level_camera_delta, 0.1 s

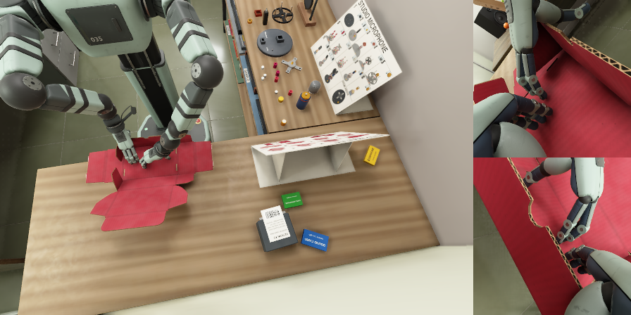R -432 941 416, -4 99 10, 37 11 -92, 81, tips 12 -31 88, 18 110 89, 3 111 91, -11 111 88. L -325 940 354, -1 100 -2, 98 2 21, 81, tips 13 11 103, 18 -89 104, 3 -90 105, -11 -90 102. Base. Camera 1754, 1 93 36, 100 -2 0

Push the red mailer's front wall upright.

R501500492502500500500t500500500i500500500m500500500r500500500 L503507502502500497500t500500500i500500500m500505502r500500500 B500500500
